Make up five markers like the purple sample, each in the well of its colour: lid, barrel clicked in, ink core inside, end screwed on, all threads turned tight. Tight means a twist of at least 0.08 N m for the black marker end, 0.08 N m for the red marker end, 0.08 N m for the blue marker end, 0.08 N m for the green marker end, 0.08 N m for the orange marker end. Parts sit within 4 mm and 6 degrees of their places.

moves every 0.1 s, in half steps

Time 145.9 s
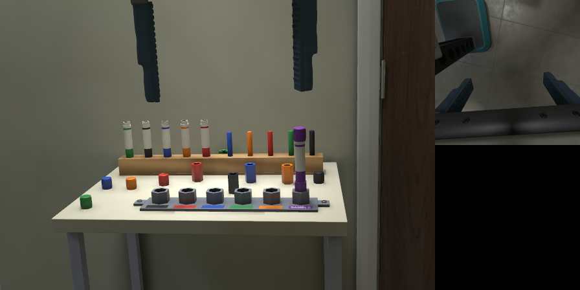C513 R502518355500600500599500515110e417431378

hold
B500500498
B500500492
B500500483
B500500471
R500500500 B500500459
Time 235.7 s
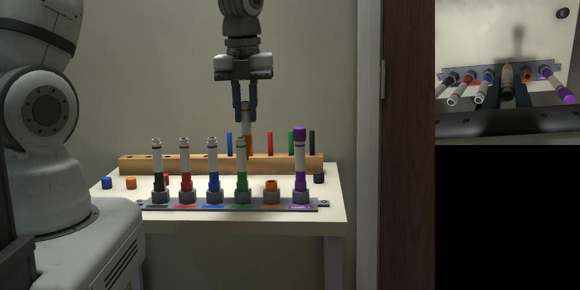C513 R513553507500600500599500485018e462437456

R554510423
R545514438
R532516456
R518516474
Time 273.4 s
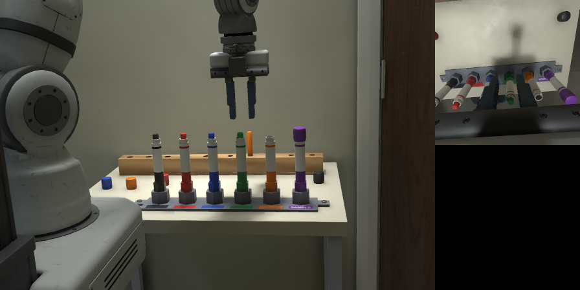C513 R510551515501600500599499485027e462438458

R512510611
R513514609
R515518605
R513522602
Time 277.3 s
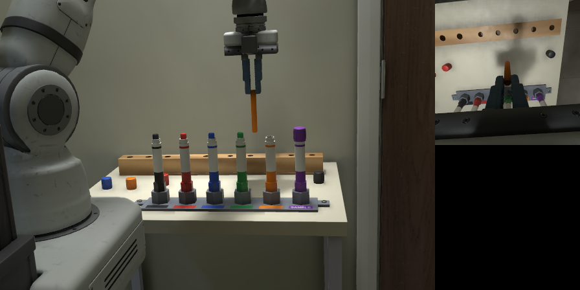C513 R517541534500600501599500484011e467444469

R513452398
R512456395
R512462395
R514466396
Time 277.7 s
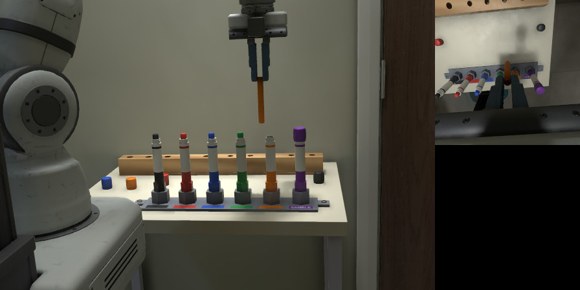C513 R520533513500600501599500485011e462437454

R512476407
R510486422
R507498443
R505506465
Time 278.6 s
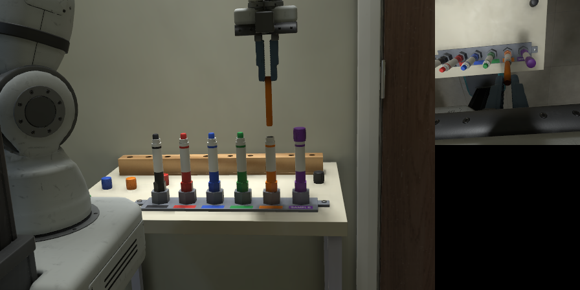C513 R522531497500600500599500484011e457433444

R499508495
R497516489
R497520489
R500518493
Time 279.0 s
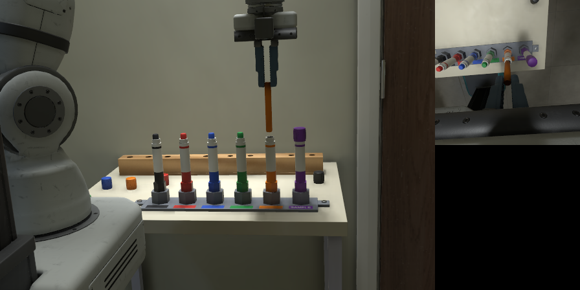C513 R521534495500600500599500485011e458433444

R500518496
R501520498
R500530500
R500542500
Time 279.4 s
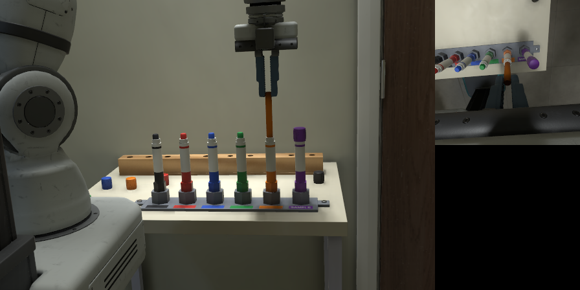C513 R522538495500600500599500484011e459434445

R500560500
R500570500
R500568500
R498556499
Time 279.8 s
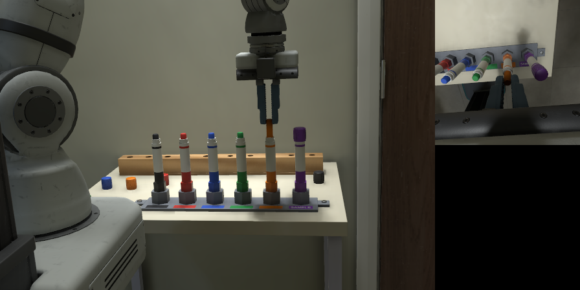C513 R522553495500600500599500484011e465436449

R498538499
R500522500
R500512500
R500506500
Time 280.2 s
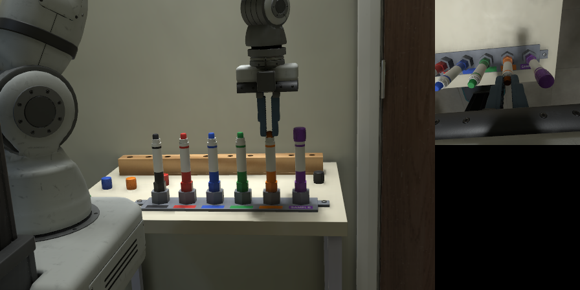C513 R522557495500600500599500484011e467438451

hold
hold
R500500500500500500510
hold
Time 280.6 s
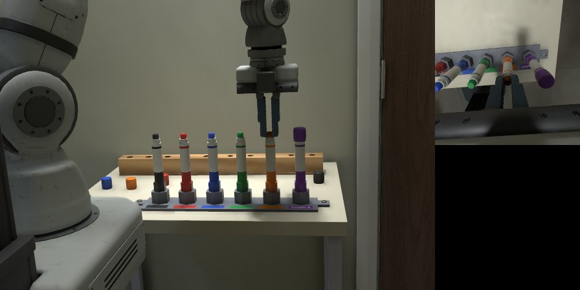C513 R522557495500600500599500484015e467438452

hold
hold
R500490500
R502474501
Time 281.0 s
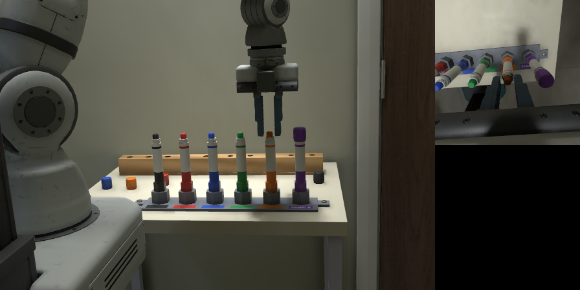C513 R522556495500600500599500484021e467438451

R513468513500490500516
R530478532500472500500
R548504555500450500500
R564530572500432500500
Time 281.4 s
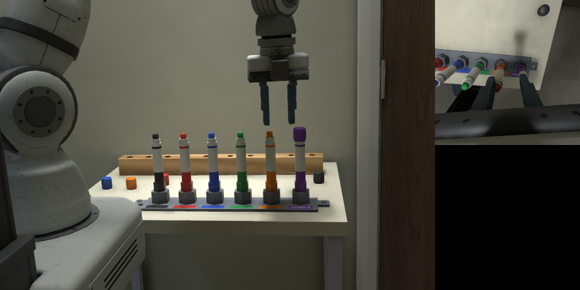C513 R527553501501600500600499502037e470439454

R570550578500422500500
R570560578500418500500
R566566573500418500500
R563570569501418498500
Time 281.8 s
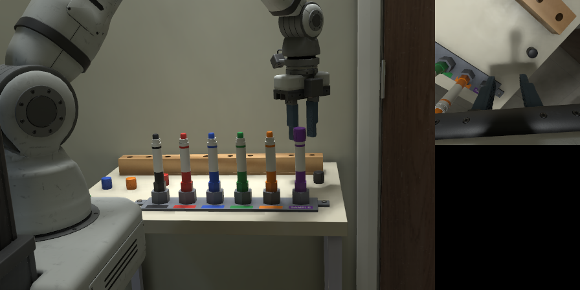C513 R542566518500600499580501560037e483452467

R556570562503422499500
R544564550503428499500
R530550535501440498500
R516536519501458498500
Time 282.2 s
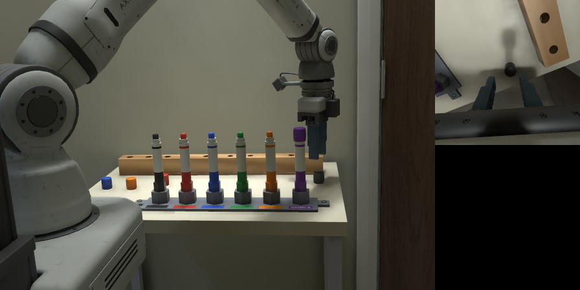C513 R550577527500600500544500590037e493465476

R506520509501476498500
R502510501
hold
R501500498500500500500
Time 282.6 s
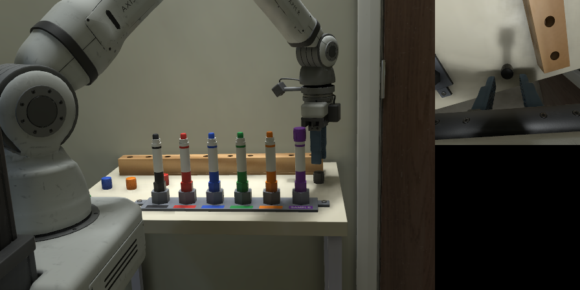C513 R551579528501600500538500592037e494467478

R500498500
R500500500
R498508499
R498520499
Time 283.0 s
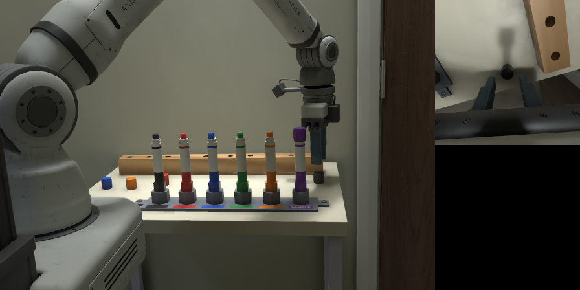C513 R551580528501600500538500593037e494468478

R500534500
R500542500
R500538500
R501526498
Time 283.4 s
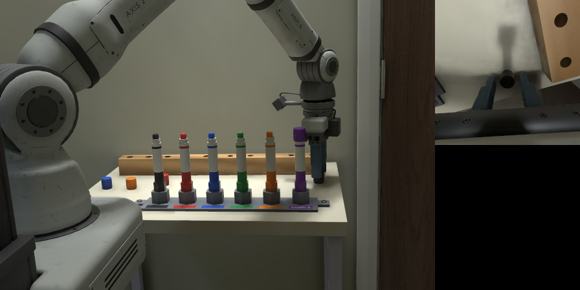C513 R551588528500600500538500593037e496471479

R500516500
R500508500500500500479
hold
hold
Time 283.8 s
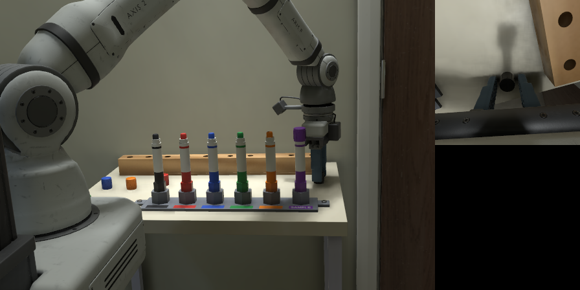C513 R551589528501600500538500593032e497473480

hold
R500500500
hold
R498498499500498500500
R490484497500490500493
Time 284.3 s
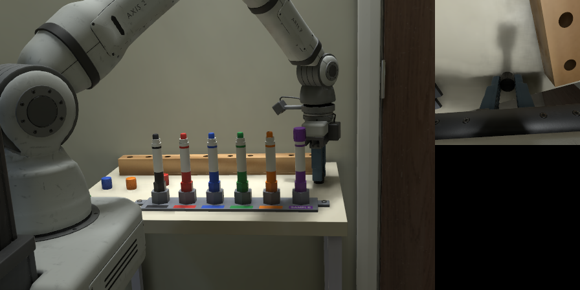C513 R550589528500600500537500593021e497473480

R478466494500478500504
R452448487500468500500
R425438480500460500500
R406436473500456500500
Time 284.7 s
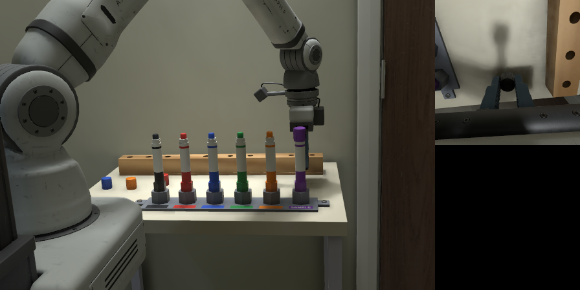C513 R540579525501600500515499599021e490463477

R400436472500456500500
R396440471499456502500
R396442471499456502500
R394444470499456502500
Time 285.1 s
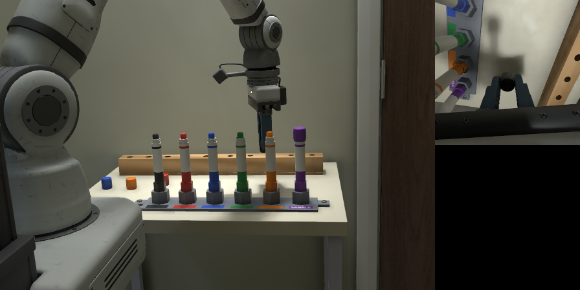C513 R519567519501600500484500599021e475448469

R394444470499456502500
R393446472499456502500
R393450472499456502500
R391452471499456502500
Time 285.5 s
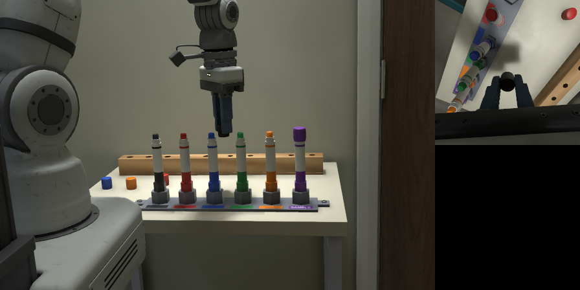C513 R497557513501600500455500589021e459437458

R389454470501456503500
R389458470501456503500
R394464470500456500500
R407478476500460500500
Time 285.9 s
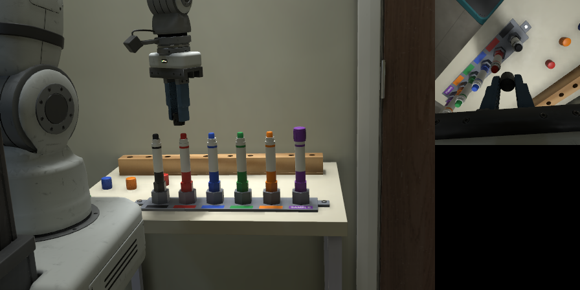C513 R476549507501600501430500571021e445431445

R423490481499464502500
R449504488499474502500
R474512493499482502500
R490510497
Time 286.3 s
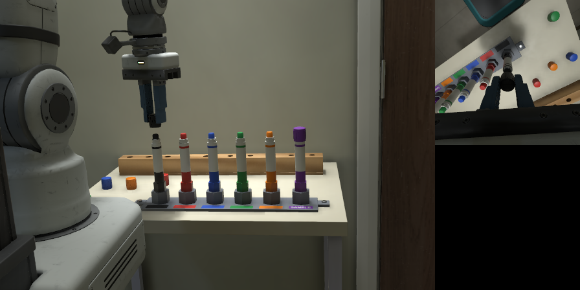C513 R467550504500600500419500558021e440430440

hold
R500500500
hold
hold
R500508500
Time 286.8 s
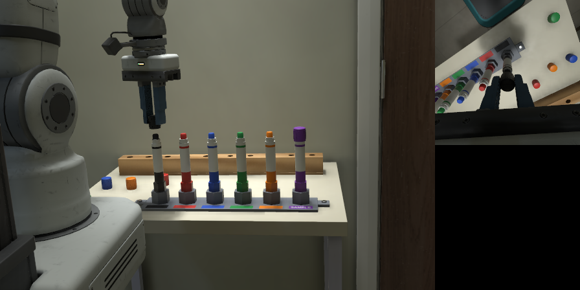C513 R467550504500600501419500558021e441430441

R500516500
R500520500
R500518500
R500518500
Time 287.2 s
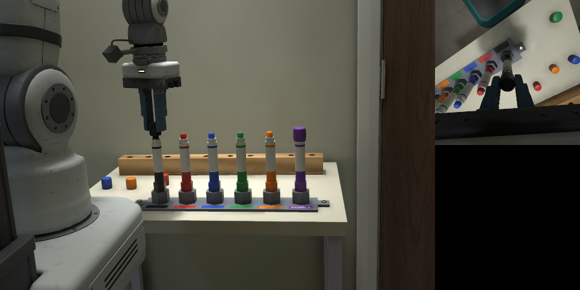C513 R467554504500600500419500558021e442430443

R500516500
R500514500
R500510500500504500500
R500506500500526500500
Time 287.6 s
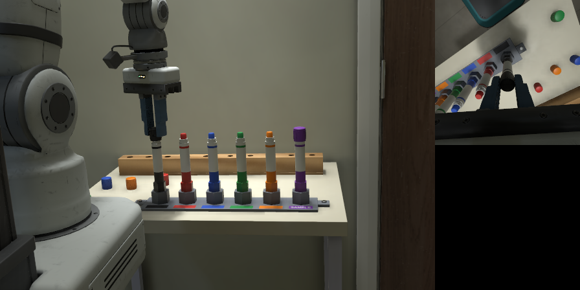C513 R467556504500600501420500560021e443431445

R500504500500556500500
R500506500500590500500
R501506498500614500500
R501506498500628500500
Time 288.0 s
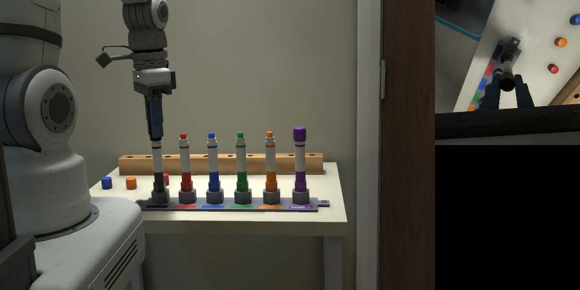C513 R467556504500600501472499596021e443431445

R500506500500632500500
R500506500500632500500
R498506499500630500500
R500506500500630500500
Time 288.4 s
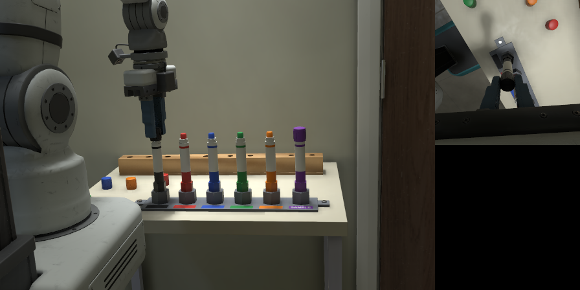C513 R467557504500600500557499582021e443431445

R500506500500630500500
R500506500500632500500
R500506500500632500500
R500506500500632500500
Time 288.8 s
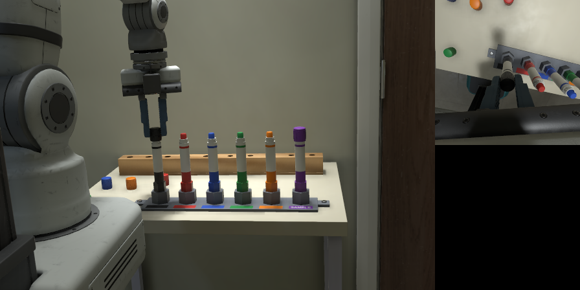C513 R466557504500600500600500506021e443431445

R500506500500630500500
R500506500500630500500
R500506500498632499500
R500506500498632499500
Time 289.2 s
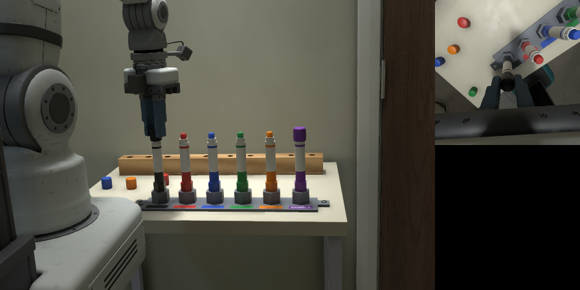C513 R466557504500600500567500426021e443431446

R500506500500632500500
R500506500500630500500
R500506500500630500500
R500506500498630499500
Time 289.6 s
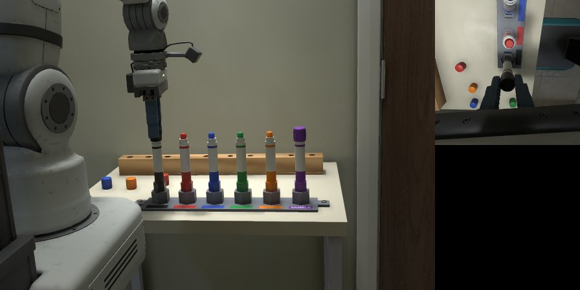C513 R466557504500600500485500401021e443431446

R500506500498632499500
R500506500500632500500
R501506498500632500500
R501506498500630500500
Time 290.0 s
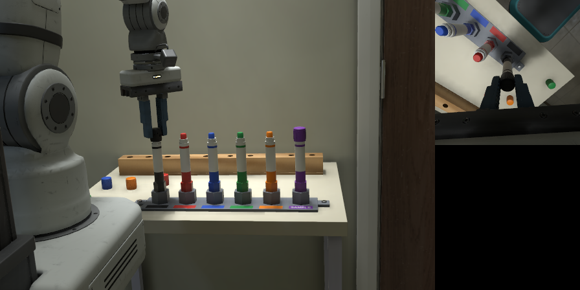C513 R466557504500600501413500451021e443431446

R500506500500626500500
R500506500500604500500
R500504500500576500500
R500504500500540500500
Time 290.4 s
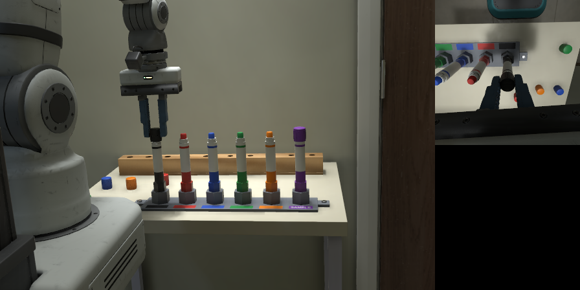C513 R466557504500600501401500513021e443431446

R500504500500516500500
hold
hold
R500504500500500500511
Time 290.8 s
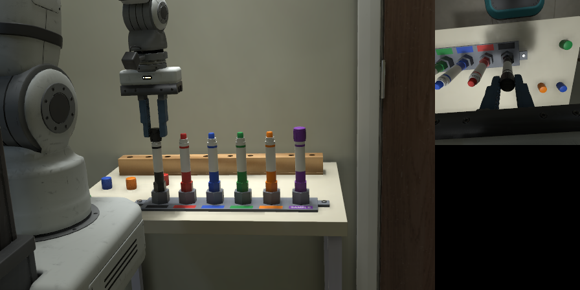C513 R466557504500600501401500515021e443431446

hold
hold
hold
R500500500500496500500
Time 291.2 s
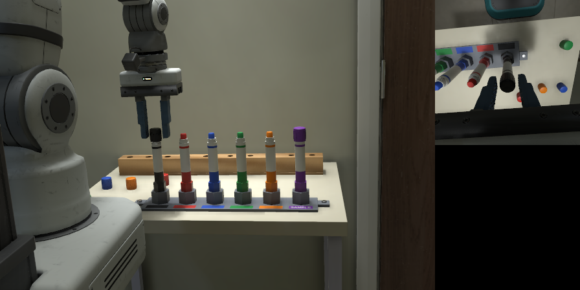C513 R466557504500600501401500515032e443431446

R500500500500474500500
R500500500500444500500
R498500499500410500500
R498500499500386500500
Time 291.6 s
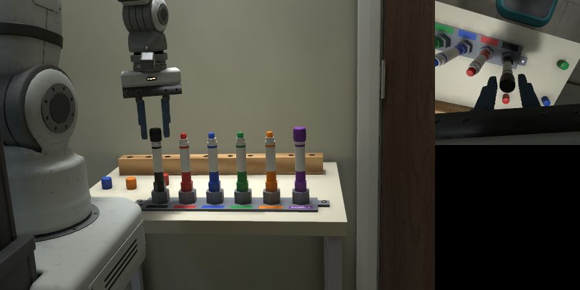C513 R466557504500600500404500471032e443431446

R500500500500374500500
R500500500500372500500
R500500500500372500500
R500500500500370500500
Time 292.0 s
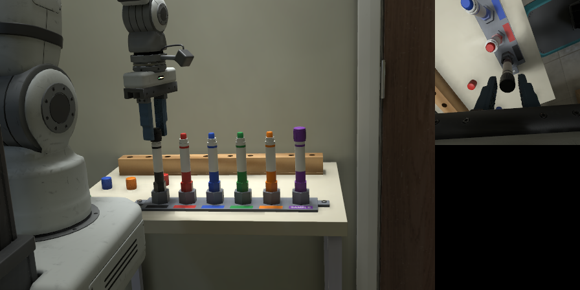C513 R466558504500600500452501412032e443431446

R501500498500370500500
R501500498500370500500
R499500497500370500500
R500498500500370500500
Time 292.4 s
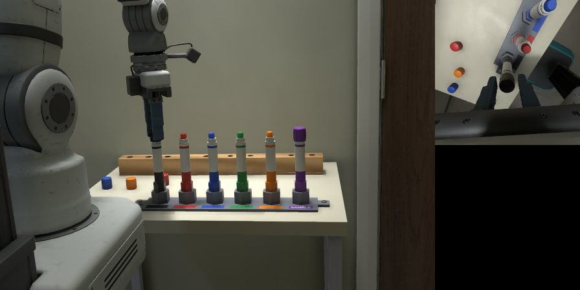C513 R466558504500600501549500413032e443431446

R500498500498372499500
R502500501498372499500
R500500500500372500500
R500500500500370500500
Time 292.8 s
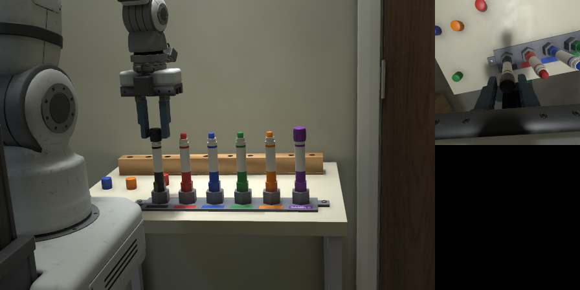C513 R466557504500600500598500482032e443431446

R501500498500370500500
R500500500500370500500
R502500501500372500500
R500500500500372500500
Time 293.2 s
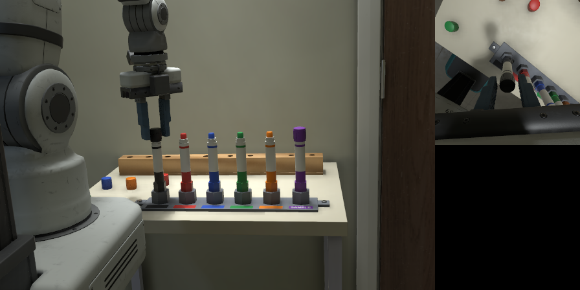C513 R467557504500600501576499566032e443431446

R500500500500370500500
R500500500500370500500
R502500501500370500500
R500500500500372500500
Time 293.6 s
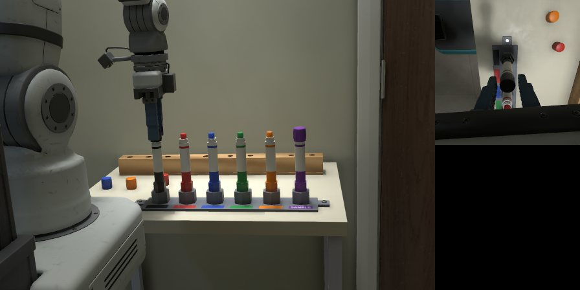C513 R467558504500600500496500600032e443431446

R500500500500372500500
R500500500500376500500
R500500500500398500500
R500500500500426500483
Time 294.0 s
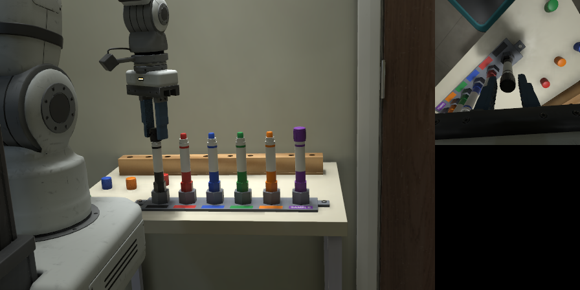C513 R467558504500600500432500573032e443431446

R500498500500460500500
hold
R500500500
hold
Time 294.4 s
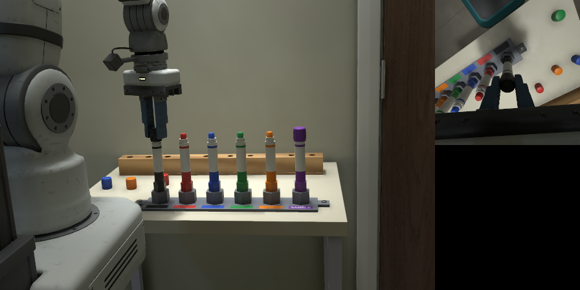C513 R467557504500600500420500560021e443431446

hold
R500500500500504500493
R500500500500526500504
R500500500500556500500
R500500500500590500500
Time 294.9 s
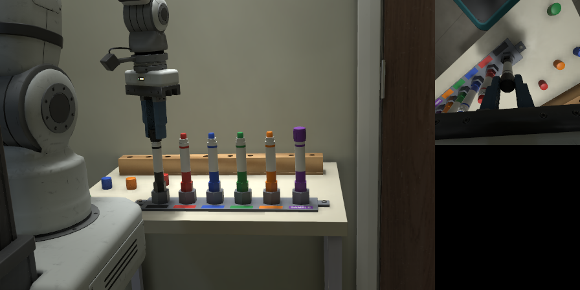C513 R467557504500600500432500573021e443431446

R500500500500614500500
R500500500501628498500
R500500500501630498500
R500500500500630500500
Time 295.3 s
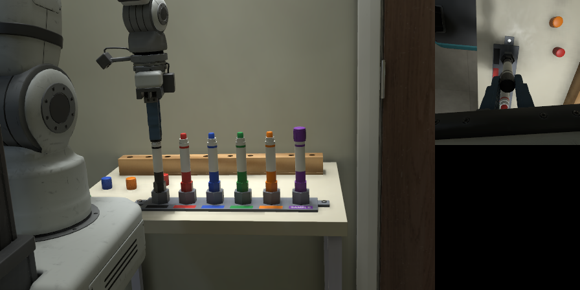C513 R467558504501600500508500600021e443431446

R500500500500630500500
R500500500500630500500
R500500500501630498500
R500500500501630498500
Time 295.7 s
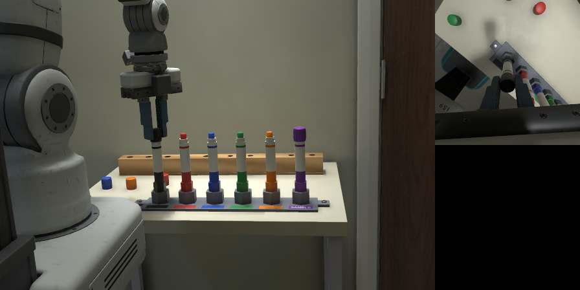C513 R466558504500600500576500565021e443431446

R500500500500630500500
R500500500500628500500
R500500500500630500500
R500500500500630500500
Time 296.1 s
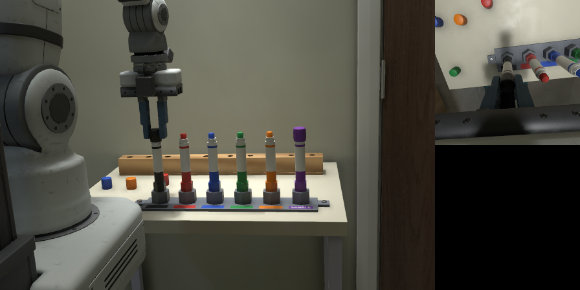C513 R466558504500600500596500471021e443431446

R500500500500630500500
R500500500498630499500
R500500500498630499500
R500500500500630500500
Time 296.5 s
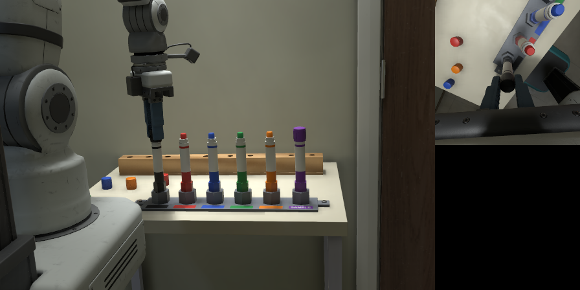C513 R466558504500600500537500407021e443431446

R500500500500630500500
R500500500500630500500
R500500500500630500500
R500500500500630500500
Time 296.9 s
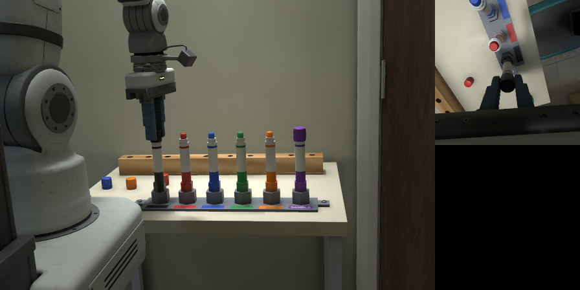C513 R466558504500600500450500413021e443431446

R500500500500630500500
R500500500500628500500
R500500500500624500500
R500500500500602500500
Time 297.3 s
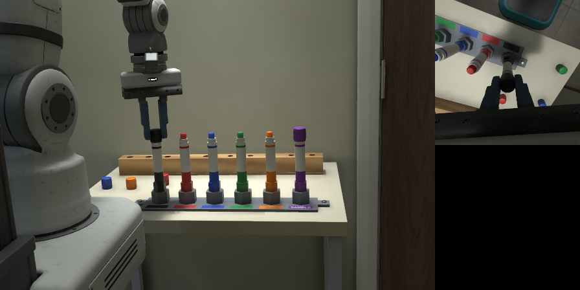C513 R466558504500600500401500483021e443431446

R500500500500574500500
R500500500500540500500
hold
hold
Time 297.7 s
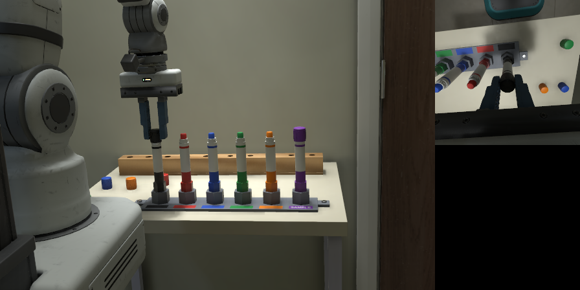C513 R466558504500600500402500518021e443431446

hold
R500500500500500500511
hold
hold
hold
